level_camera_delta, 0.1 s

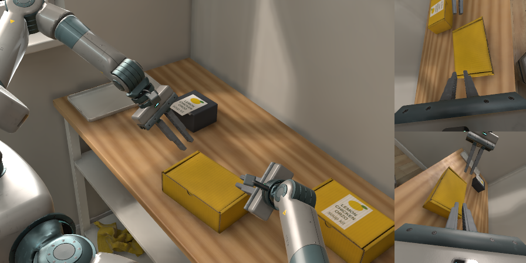R 146 892 1004, -32 53 79, 51 -60 61, 12. L -8 898 1180, 60 80 -4, -61 42 -68, 21. Base. Camera 1034, 2 59 81, 100 -3 0

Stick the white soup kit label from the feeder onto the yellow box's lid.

R504497516479505512497 L472496565523492497505 B500500500
